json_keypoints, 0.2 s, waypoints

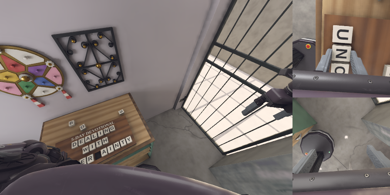R 402 -417 380, 0 0 -100, 0 -100 0, 110. L 105 454 54, -11 17 -98, 82 57 0, 39. Base. Camera 129 13 725, 64 10 -76, 16 -99 0
{"right": {"points": [402.4, -417.4, 500.0, 402.1, -352.4, 380.0, 402.1, -482.4, 380.0]}, "left": {"points": [118.6, 433.6, 171.7, 129.2, 470.7, 54.3, 80.8, 437.0, 54.1]}, "base": [0.0, 0.0, 0.000]}

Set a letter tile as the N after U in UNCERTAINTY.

{"right": {"points": [402.1, -417.7, 500.0, 401.9, -352.6, 380.0, 402.0, -482.6, 379.9]}, "left": {"points": [119.6, 433.8, 171.2, 134.2, 474.8, 53.7, 75.6, 433.0, 53.9]}, "base": [-0.1, -0.2, 0.000]}
